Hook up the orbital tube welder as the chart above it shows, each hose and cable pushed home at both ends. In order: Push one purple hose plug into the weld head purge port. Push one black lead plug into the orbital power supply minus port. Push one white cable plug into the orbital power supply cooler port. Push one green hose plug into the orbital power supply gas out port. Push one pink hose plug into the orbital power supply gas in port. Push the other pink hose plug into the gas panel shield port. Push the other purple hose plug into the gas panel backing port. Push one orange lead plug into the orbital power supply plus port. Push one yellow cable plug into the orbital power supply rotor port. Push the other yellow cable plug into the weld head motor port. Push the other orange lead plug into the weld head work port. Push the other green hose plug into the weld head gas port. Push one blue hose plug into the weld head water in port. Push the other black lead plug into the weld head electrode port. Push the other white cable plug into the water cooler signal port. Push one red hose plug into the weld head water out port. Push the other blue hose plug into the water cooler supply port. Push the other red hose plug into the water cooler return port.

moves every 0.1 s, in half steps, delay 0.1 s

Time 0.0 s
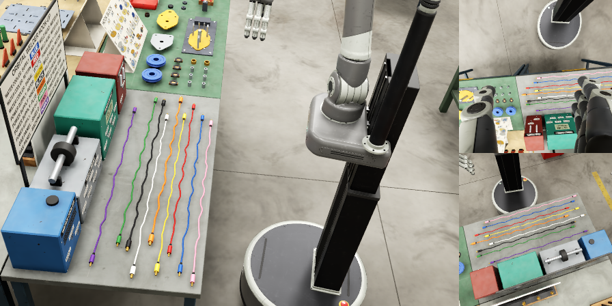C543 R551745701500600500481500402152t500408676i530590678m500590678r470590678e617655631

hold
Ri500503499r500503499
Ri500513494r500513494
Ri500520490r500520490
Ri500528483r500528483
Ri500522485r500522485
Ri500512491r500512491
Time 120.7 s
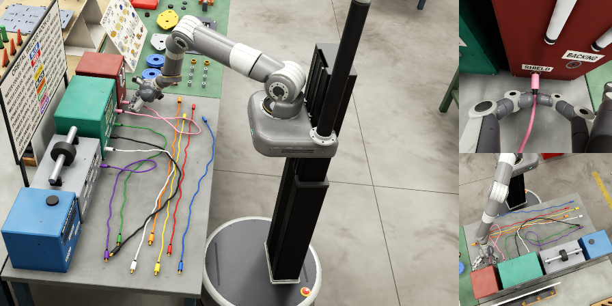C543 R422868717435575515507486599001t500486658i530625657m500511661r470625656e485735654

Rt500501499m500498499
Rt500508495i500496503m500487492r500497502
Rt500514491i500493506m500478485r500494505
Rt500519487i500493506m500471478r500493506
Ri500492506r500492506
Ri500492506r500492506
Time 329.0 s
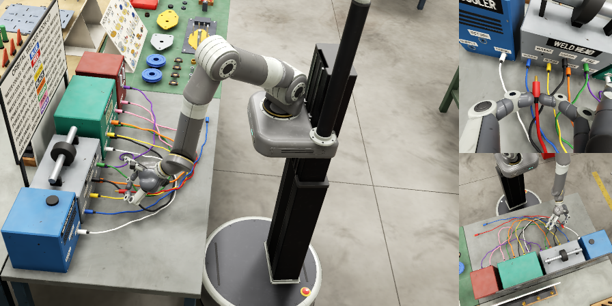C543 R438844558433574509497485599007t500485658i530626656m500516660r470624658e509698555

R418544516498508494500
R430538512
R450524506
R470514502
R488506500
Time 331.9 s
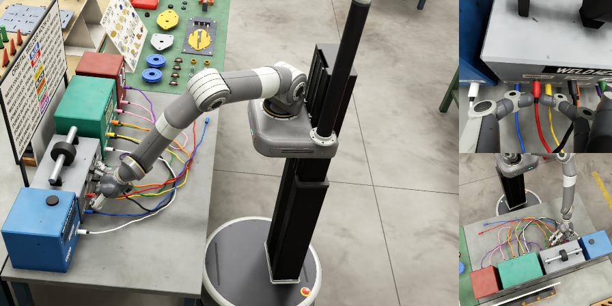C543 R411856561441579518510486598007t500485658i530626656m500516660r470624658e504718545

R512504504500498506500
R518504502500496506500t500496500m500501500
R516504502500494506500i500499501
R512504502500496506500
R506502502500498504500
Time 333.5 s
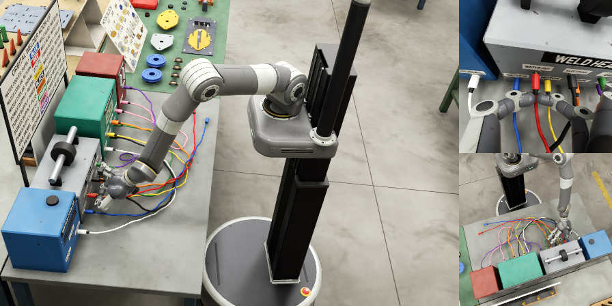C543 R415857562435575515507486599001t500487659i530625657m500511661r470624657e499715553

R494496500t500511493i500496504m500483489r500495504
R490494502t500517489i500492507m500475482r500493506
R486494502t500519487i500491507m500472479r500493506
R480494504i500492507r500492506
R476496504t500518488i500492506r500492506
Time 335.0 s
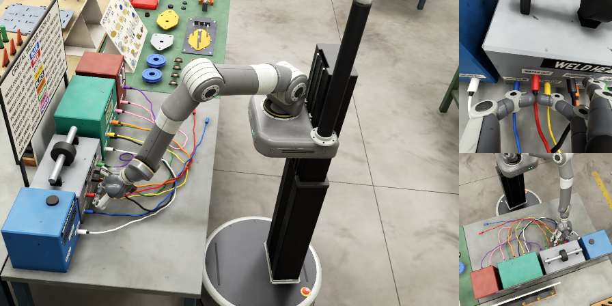C543 R413856562436575515507486599001t500487658i530597676m500511661r470602673e499715553

R482492506t500486501i500523485m500514499r500516489
R496482504t500484502i500516489m500517501r500516489
R518462506t500484504i500511492m500516503r500510492
R536442512t500493500i500507495m500507501r500506495
R554446534t500498499i500505496
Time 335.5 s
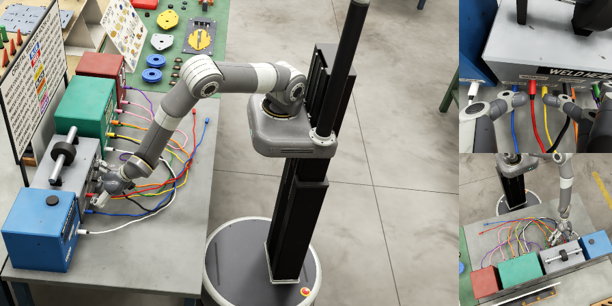C543 R412852563435575515507486599029t500473659i530619661m500525660r470622659e500711554

R568462558500502500500t500501499
R572482574502512504500
R572496578502522508500t500501500i500503497
R568504578504528512500
R564508582508532514500
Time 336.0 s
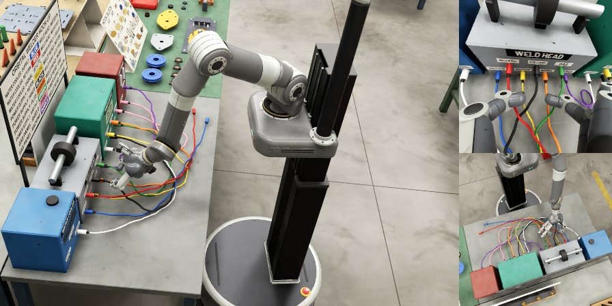C543 R430842579434573521516486598033t500471658i530621660m500527660r470624657e504697561

R564512586510534514500
R564514586510534514500
R564514586508534514500
R562516588508534512500
R560516588510532508500
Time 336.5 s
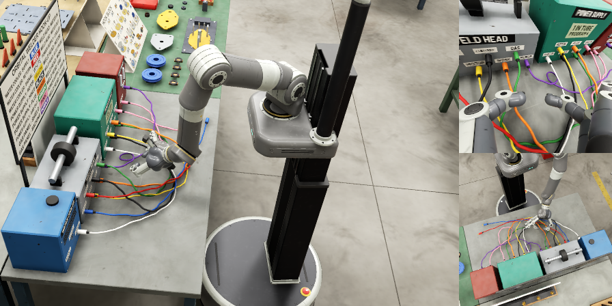C543 R448845602436562545546484587032t500471658i530622659m500527660r470624657e504705554

R560516588508532506500
R558518588506532504500
R558518588506530502500
R558518588504530500500
R556518588500530500500
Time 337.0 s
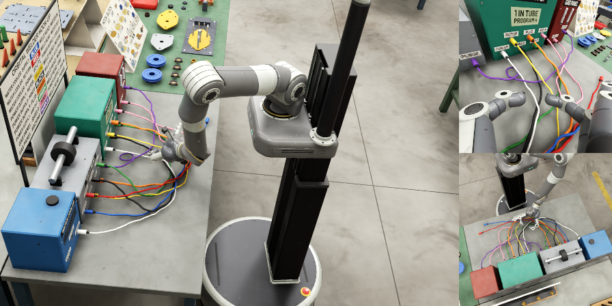C543 R465849627449555566570483569032t500471658i530622659m500527660r470624657e500717551

R556518588498530500500
R556520588498530498500
R556520588496530496500
R554518588492530496500e456512574
R556520588490530496500e454506588
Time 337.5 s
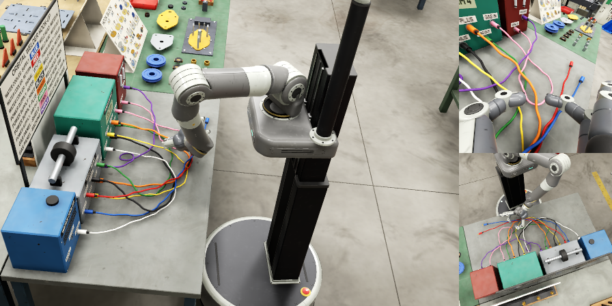C543 R481855652470557577587483546032t500471658i530622659m500527660r470624657e490725561

R556520590490530496500e458506596
R554520590488530498500
R554522588484530498500
R552522588482530498500
R550522584482532500500
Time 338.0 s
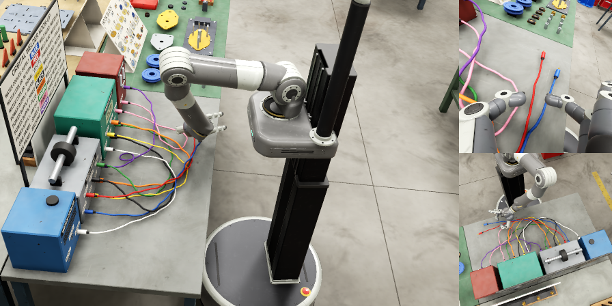C543 R497861677494565575596484521032t500471658i530622659m500527660r470624657e478726589

R542518570484530500500
R532516552488526500500
R520514532492518500500
R512510518496510500500
R504504508
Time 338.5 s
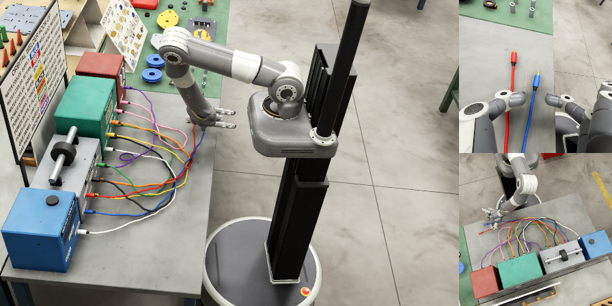C543 R507867694512574566599486498032t500471658i530622659m500527660r470624657e477725614

hold
R500500500
hold
Rt500504500i500502498m500496500
R502504508t500505500m500495500
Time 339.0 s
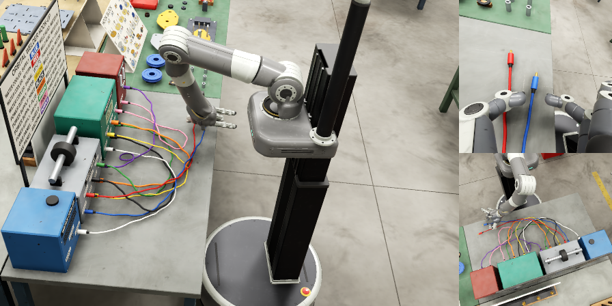C543 R508867695513575565599486497032t500471658i530622659m500527660r470624657e477725616

R502510518
R502516522t500503500i500503497m500495500
R502518522t500503500m500495500
R502522518t500503500m500495500
R502524514t500503500m500495500
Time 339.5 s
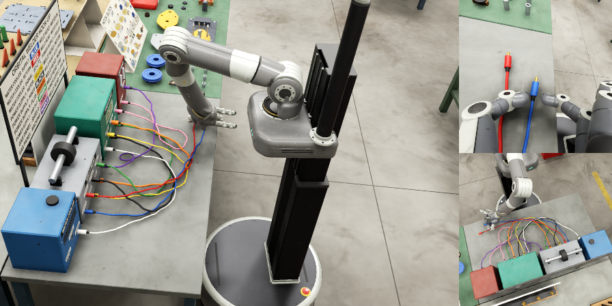C543 R509871700513575565599486497019t500477658i530621660m500519660r470624657e477729621

R500520510t500504500m500495500
R500512504t500504500m500495500
R500508500t500504500m500495500
Rt500504500m500500501
Rt500499500m500499500
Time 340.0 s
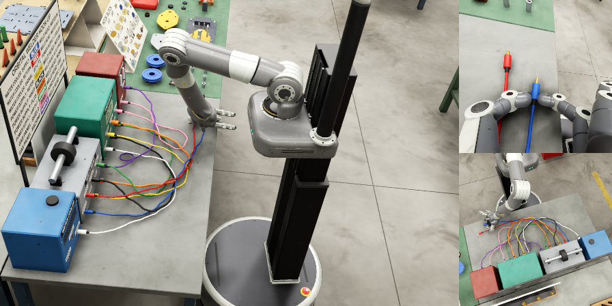C543 R508874702512575565599487497009t500481658i530621660m500514660r470624657e476732624

R504506500t500505497i500502498m500489494r500497503
Rt500511494i500498501m500479487r500493506
Rt500512494i500496503m500479487
Rt500512494i500496503m500479487r500492506
Rt500513493i500498502m500478486r500492506
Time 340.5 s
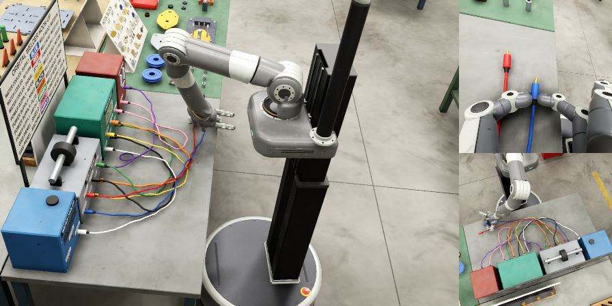C543 R508874702512575565599486497008t500482657i530614666m500513660r470618663e476732624

Ri500499501m500477485r500492506
Rt500514493m500476485r500492505
Ri500499501m500476484r500493504
Rt500515492i500498501m500475483r500494503
Rm500474483r500493504
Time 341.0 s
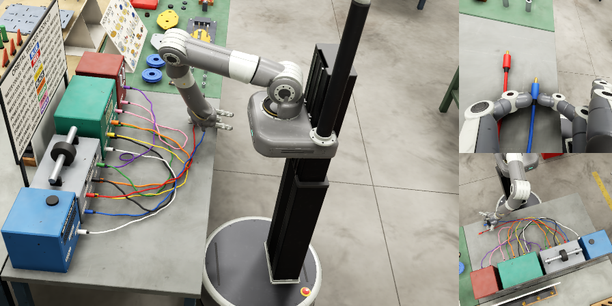C543 R508874702512575565599486497007t500482657i530611668m500513660r470606671e476732624

Rt500516491i500498501m500473482r500493504
Ri500495503r500493504
Rt500517491i500494504m500472481r500495502
Ri500494504
Ri500512492r500515491
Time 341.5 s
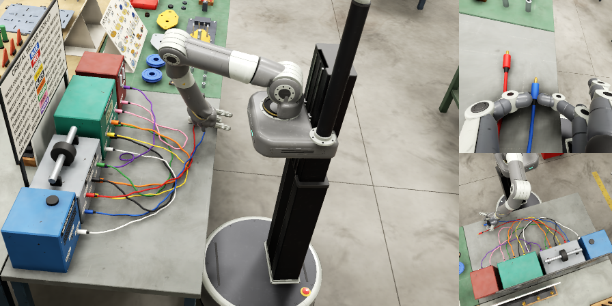C543 R508874702513575565599486497007t500482657i530605672m500513661r470597675e476732623

Ri500513491
R502506500500500500500r500516490
Ri500509493r500515489
Ri500508493m500472480r500513490
Ri500508493
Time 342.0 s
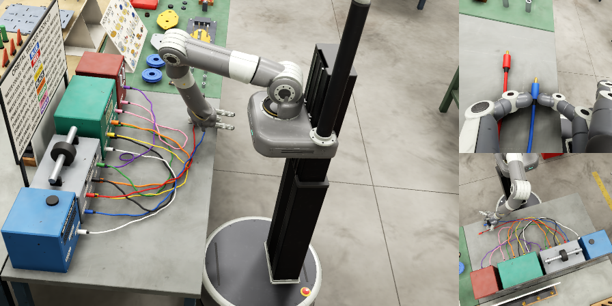C543 R508874702512574566599486497007t500482657i530619662m500513661r470618662e476732623

Ri500506495r500506495
hold
hold
hold
R502490500
R500470494
